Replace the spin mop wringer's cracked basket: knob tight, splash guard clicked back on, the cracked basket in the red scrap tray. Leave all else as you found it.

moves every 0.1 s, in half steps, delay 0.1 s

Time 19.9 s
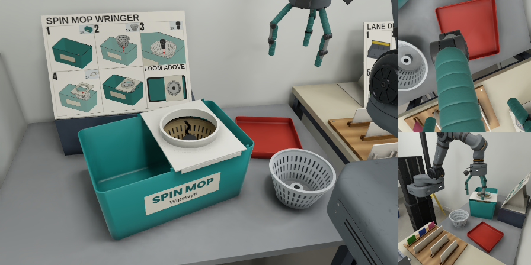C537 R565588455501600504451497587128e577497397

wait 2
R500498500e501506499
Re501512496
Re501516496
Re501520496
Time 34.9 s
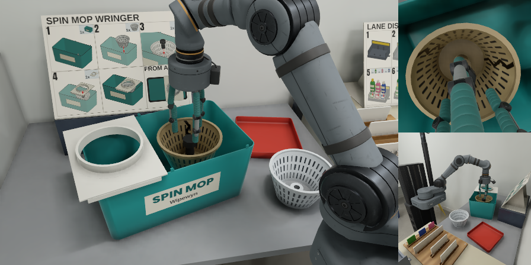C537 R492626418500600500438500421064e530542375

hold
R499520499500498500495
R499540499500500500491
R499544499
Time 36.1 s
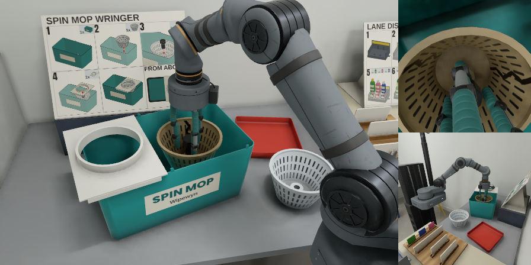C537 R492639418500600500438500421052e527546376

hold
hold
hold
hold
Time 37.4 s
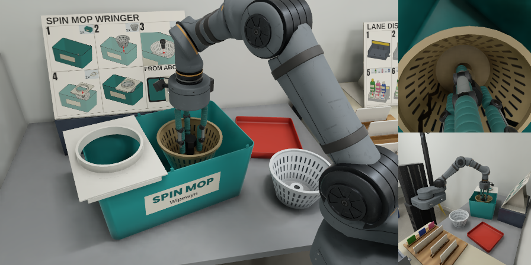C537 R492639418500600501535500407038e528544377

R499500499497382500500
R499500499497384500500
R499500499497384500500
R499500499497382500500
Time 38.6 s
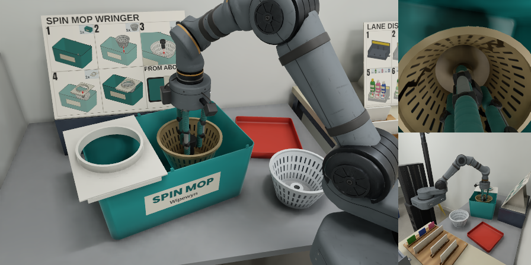C537 R492639418499600500512500599038e532540383

R500500500500382497500
R500500500500382497500
R500500500500384500500
R500500500500384500500
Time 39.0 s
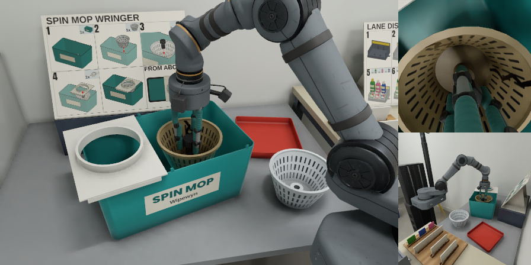C537 R492638418500600500430500572038e534540385

R500500500500390500506
R500500500500432500500
R500500500500486500510
R500500500500548500509
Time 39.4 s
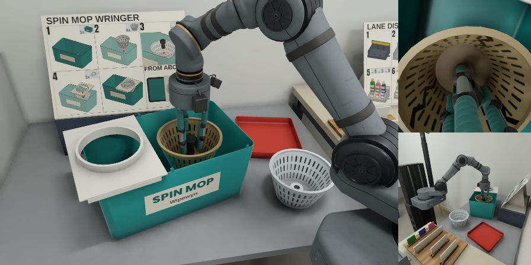C537 R492638418500600500400500507038e535540386

R500500500500594500500e489498489
R500500500500614500500
R500500497501618499500
R500500500501616499500
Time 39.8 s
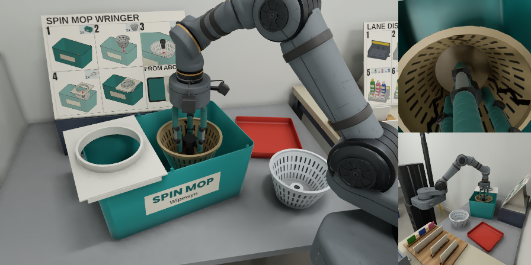C537 R492638418500600500420500561047e533540385

R500500500500616500500
R500500500500616500500
R500500500500616500500
R500500500501618499500
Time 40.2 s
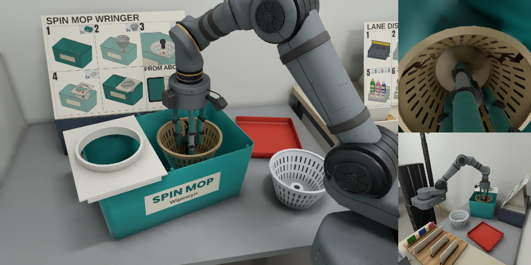C537 R492638418500600500496500600047e532540383

R500500500501616499500
R500500500500616500500
R500500500500616500500
R500500500501616499500
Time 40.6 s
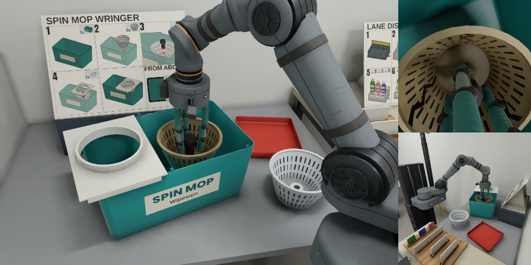C537 R492638418500600499575500566047e531541382

R500500500503616500500e492506483
R500500500503616500500
R500500500500614500500
R501500501500614500500
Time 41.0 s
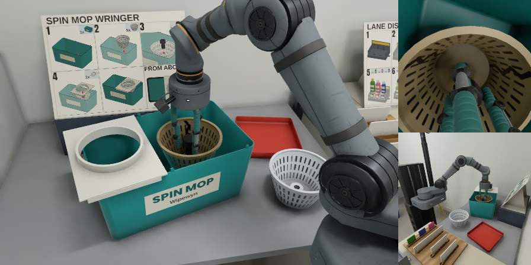C537 R492638418500600500599500484047e530542379

R500500500501618499500
R499500499501616499500
R500500500501616499500
R501500501501616499500
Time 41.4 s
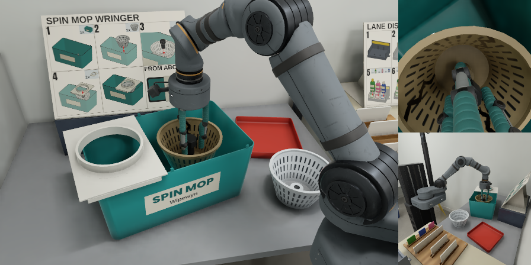C537 R492638418500600500550500414047e529543378

R500500500500616500500
R499500499501616501500
R500500500501608499491
R500500500501566499500
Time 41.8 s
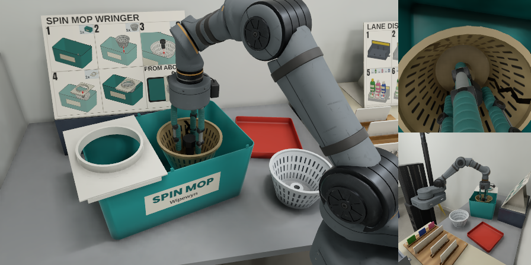C537 R492638418500600500465500406047e528545376

R500500500500514500483
R500500500500452500500e500502497
R500500500500404500500
R500500500500386500500
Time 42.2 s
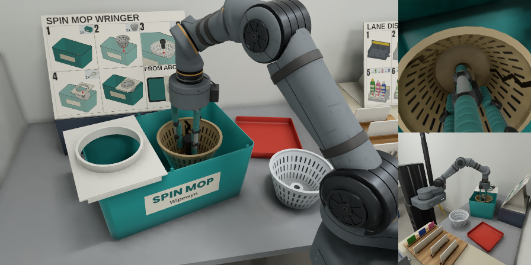C537 R492638418500600500453500412038e528546376

R500500500500384500500
R500500500500384500490
R499500499500382500500
R499500499500384500500
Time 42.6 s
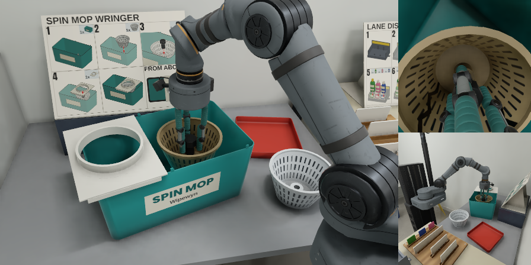C537 R492638418500600500537500407038e529544377

R499500499499384499500
R499500499499382499500
R500500500500382500500
R500500500499384499500
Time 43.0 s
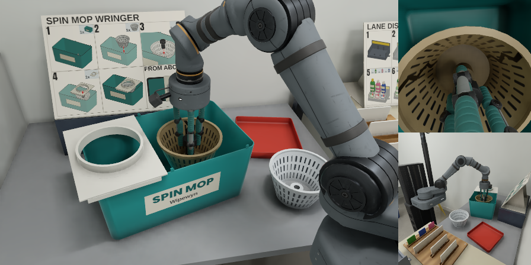C537 R492638418500600500595500470038e530542379

R499500499499384499500
R499500499499384499500
R499500499499382499500e501498504
R501500499499382499500
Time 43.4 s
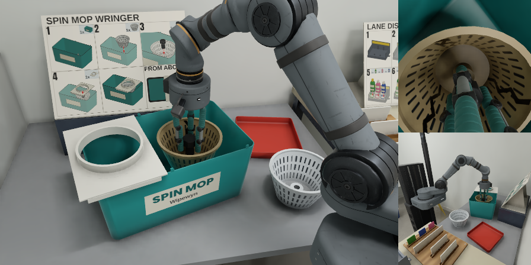C537 R492638418500600500584500554038e531540381

R501500499499384499500
R500500500499384499500
R500500500499384499500
R500500500499384499500
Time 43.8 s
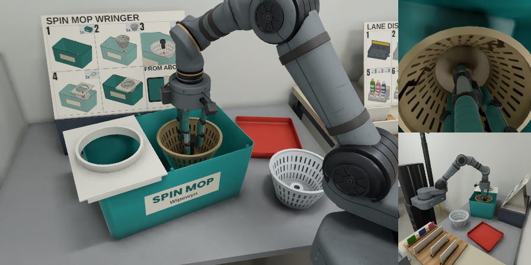C537 R492638418499600500511500599038e532540383

R500500500499384499500
R500500500499382499500
R500500500500384497500
R500500500501384499500
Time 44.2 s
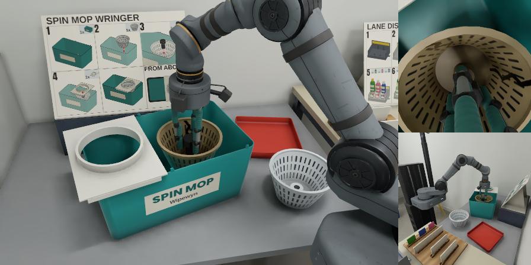C537 R492638418499600500423500564038e534540385

R500500500500392500500
R500500500500432500500
R500500500501476499500
hold
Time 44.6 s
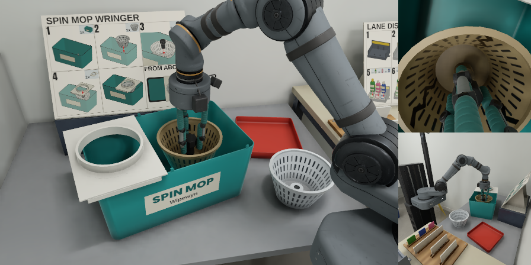C537 R492638418500600500400500507038e535540386

hold
R500500500500502500506
R500500500500510500510
R500500500500550500500e492500491
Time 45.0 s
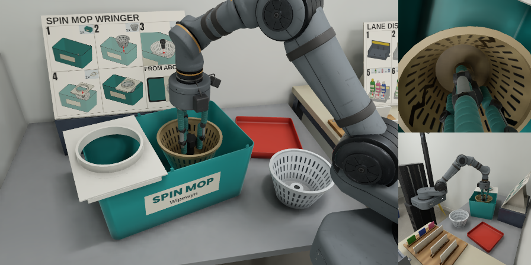C537 R492638418500600500400500507039e535540386

R500500500500594500500
R499500499501614499500
R500500500501616499500
R501500501500616500500
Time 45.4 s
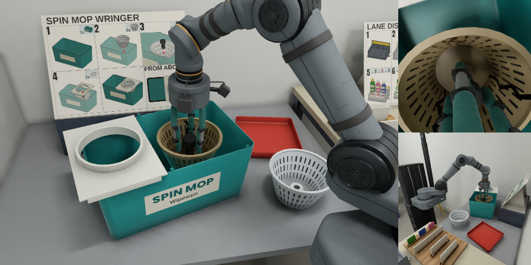C537 R492638418500600500427500569048e534540385

R500500500500618500500
R500500500500618500500
R500500500500616500500
R500500500500616500500
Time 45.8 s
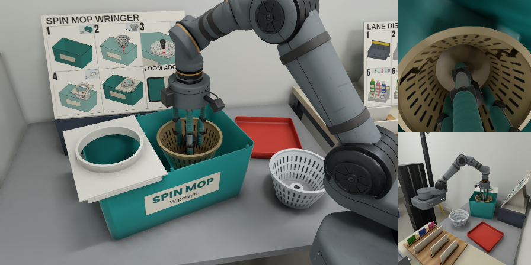C537 R492638418500600500508500600048e532540383

R500500500501616499500
R500500500501616499500
R500500500500616500500e490506484
R500500500500616500500
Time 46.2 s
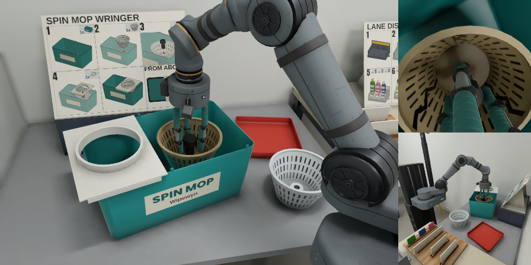C537 R492638418500600500582500557048e531540382

R500500497501614499500
R500500500501614499500
R501500501501616499500
R500500500501618499500
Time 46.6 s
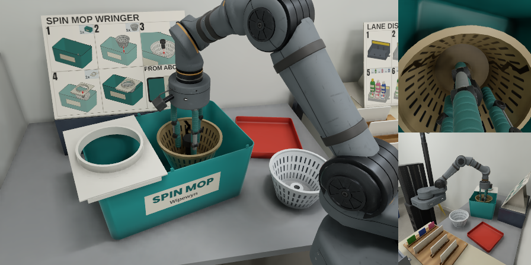C537 R492638418500600499596500474048e529542379

R500500500503616500500
R500500500503616500500
R500500500500616500500
R500500500500616500500
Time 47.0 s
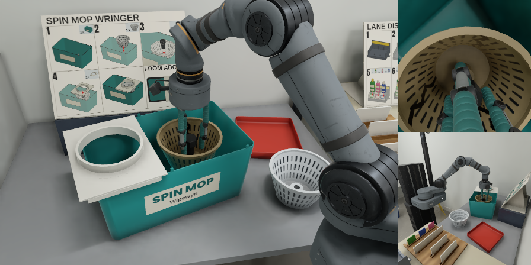C537 R492638418500600500540500409048e529543377

R500500500501616499500
R499500499501616499500
R499500499501608499490
R501500501500566500500
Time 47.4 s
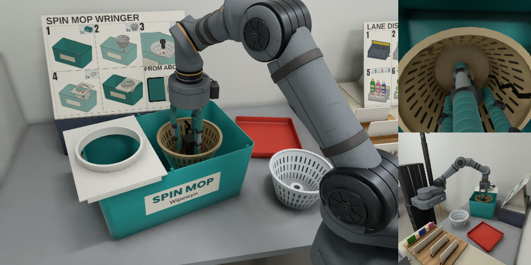C537 R492638418500600500456500410048e528545376

R500500500500514500482
R500500500500452500500
R500500500500404500500
R500500500500386500500
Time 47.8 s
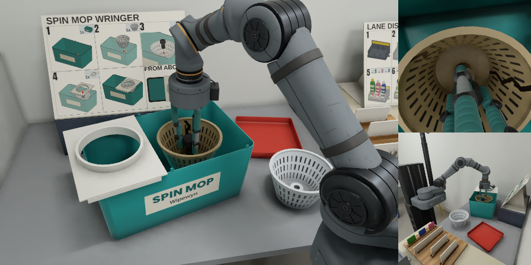C537 R492638418500600500462500408038e528545376

R500500500500384500500e501496501
R500500500500382500500
R499500499500382500500
R499500499499384501500
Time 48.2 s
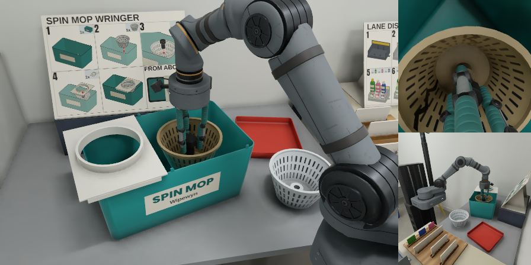C537 R492638418500600500547500412038e528544377

R499500499499384501500
R499500499499384499500
R499500499497384500500
R499500499497384500500
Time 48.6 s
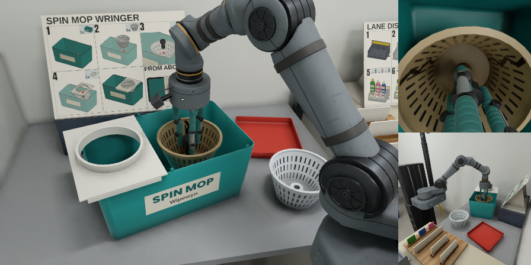C537 R492638418500600501598500480038e530542379

R500500497499382499500
R500500497499382499500
R500500497499384499500
R500500497499384499500
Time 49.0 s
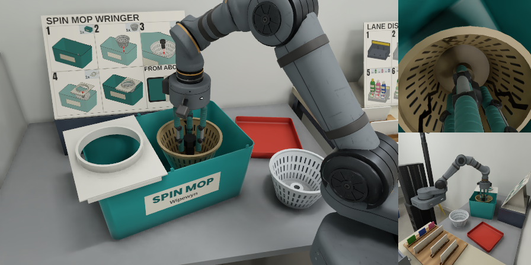C537 R492638418499600501570500571038e532540381

R501500499499384499500
R501500499499384499500e500502506
R501500499499384499500
R501500499500382497500
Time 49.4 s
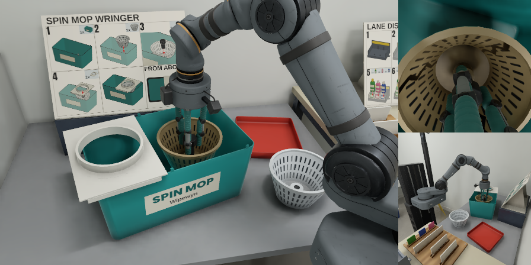C537 R492638418499600500500500600038e532540382

R500500500499382499500
R500500500499384499500
R500500500500384500500
R500500500500384500500
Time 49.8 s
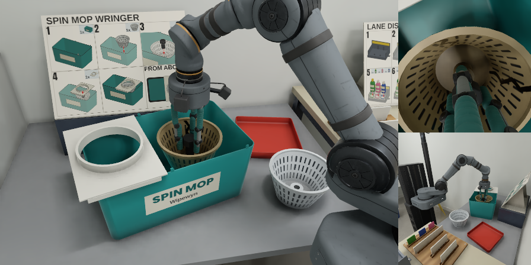C537 R492638418500600500423500563038e533540385

R500500500500392500506
R500500500500434500500
R500500500500488500510
R500500500500548500509
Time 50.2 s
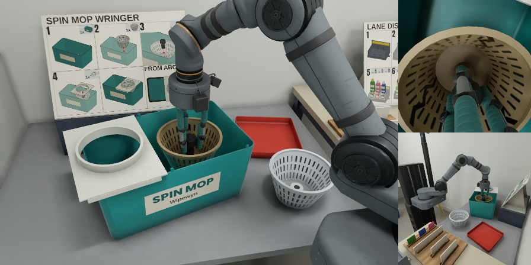C537 R492638418500600500400500507040e535540386

R500500500500594500500
R500500500500614500500
R500500500501618499500
R500500500501616499500e487502487
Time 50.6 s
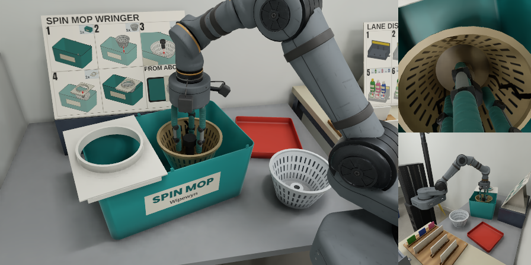C537 R492638418500600500427500569047e534540385

R500500500500616500500
R500500500500616500500
R500500500500616500500
R500500500501616499500
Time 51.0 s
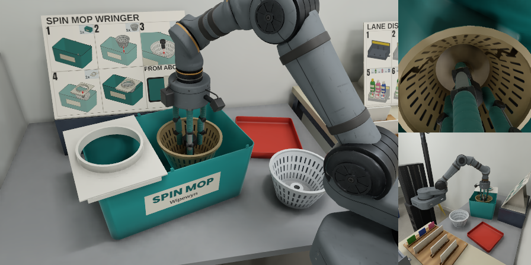C537 R492638418500600499507501600047e532540383

R500500500501616499500
R500500500500616500500
R500500500501616501500
R500500500503618500500
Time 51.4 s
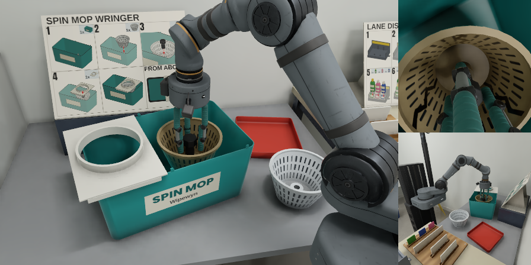C537 R492638418500600499581501558047e531540382

R499500499501616499500e490508484
R500500500500616500500
R500500500500616500500
R501500501501616499500
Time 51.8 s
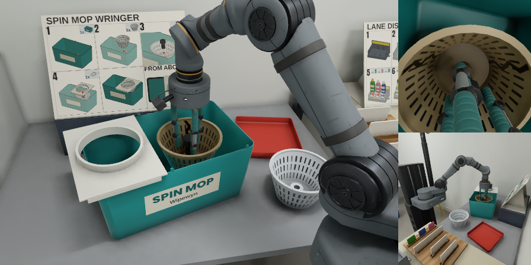C537 R492638418500600500596500473047e530542379

R500500500501616499500
R499500499501616499500
R500500500500616500500
R500500500501616501500
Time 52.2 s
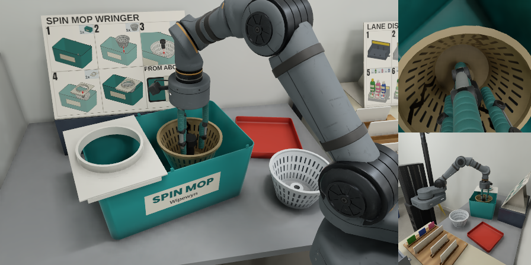C537 R492638418500600500541500409047e529543378

R500500500501618499500
R500500500501616499500
R500500500501608499491
R500500500500566500500
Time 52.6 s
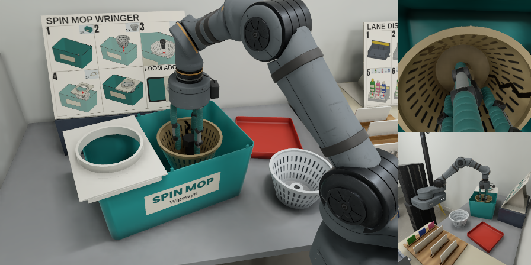C537 R492638418500600500456500410047e528545376

hold
hold
hold
R500500500500450500490e500500497
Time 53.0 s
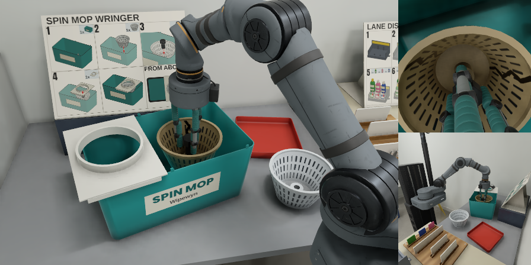C537 R492638418500600500440500420039e528545376

R500500500500402500500
R500500500500384500500
R500500500500382500500
R500500500500382500500
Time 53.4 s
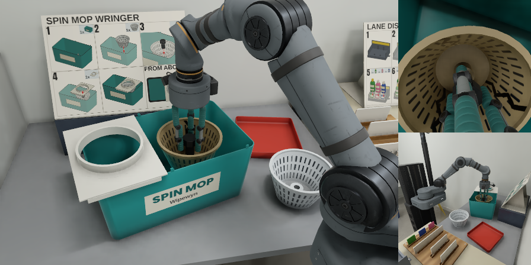C537 R492638418500600500504500400038e528544376

R500500500500382500500
R499500499500384500500
R499500499500384500500
R500500500499382501500
